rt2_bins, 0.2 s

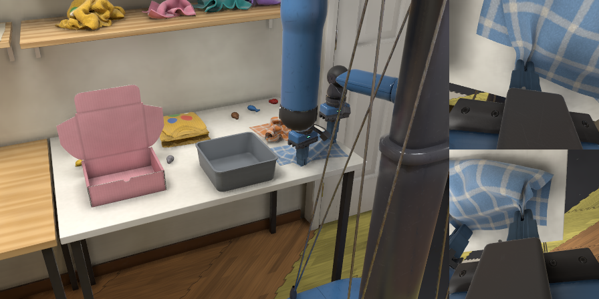R 374 -106 845, 0 1 -100, 0 -100 -1, 3. L 333 39 794, 1 -2 -100, 21 -98 2, 2. Base. Camera -831 763 1584, 82 -31 -48, -37 -93 -3

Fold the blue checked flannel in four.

0 128 128 128 128 128 128 253 128 128 127 128 128 128 255 128 128 128
